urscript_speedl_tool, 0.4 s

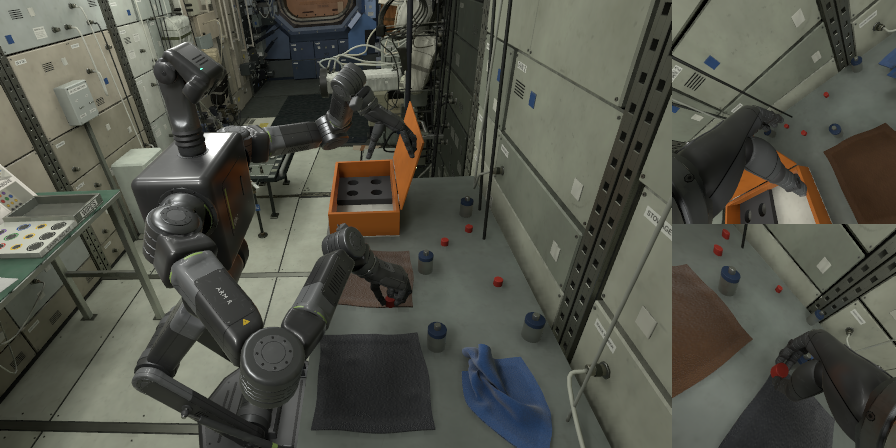R 79 689 702, 0 100 0, 98 0 19, 16, tips 15 32 124, 24 63 125, 5 61 125, -10 42 57, -22 42 51. L 117 446 1014, 0 100 0, -100 0 5, 96, tips 15 12 123, 21 -106 124, 4 -106 125, -13 -107 122, -28 -104 102. Base. Camera 797, -4 55 84, 100 7 0

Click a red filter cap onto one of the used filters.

speedl(in_tool([-0.103, 0.131, -0.047, 0.00, 0.00, 0.00]), a=5) # right
rq_move(253) # right
set_thumb([0.000, 0.000, 0.000]) # right
set_index([0.000, -0.005, -0.002]) # right
set_middle([0.000, -0.002, -0.002]) # right
set_ring([0.000, 0.000, 0.000]) # right
set_little([0.000, 0.000, 0.000]) # right
speedl(in_tool([0.000, 0.000, 0.000, 0.00, 0.00, 0.00]), a=5) # left
rq_move(0) # left
set_thumb([0.000, 0.000, 0.000]) # left
set_index([0.000, 0.000, 0.000]) # left
set_middle([0.000, 0.000, 0.000]) # left
set_ring([0.000, 0.000, 0.000]) # left
set_little([0.000, 0.000, 0.000]) # left
set_base([0.000, 0.000, 0.000])
